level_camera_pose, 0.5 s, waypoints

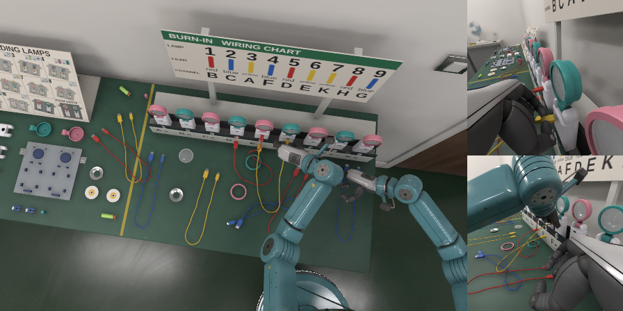R 348 1221 181, -55 75 -36, -56 -2 83, 12, tips 18 28 106, 17 66 108, 6 44 74. L 189 1223 349, 2 82 57, 100 3 -9, 0, tips 16 -36 105, 18 -57 109, 6 -45 63. Base. Camera 1357, 1 97 24, 100 -1 0
R587805295445575464444498583012t500500500i500500500m500500500 L547806337502582557600503491000t500500500i500500500m500500500 B500500500

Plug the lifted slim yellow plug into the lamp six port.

Rt500499501 L548806339502583556600499498000t505482490i504519486
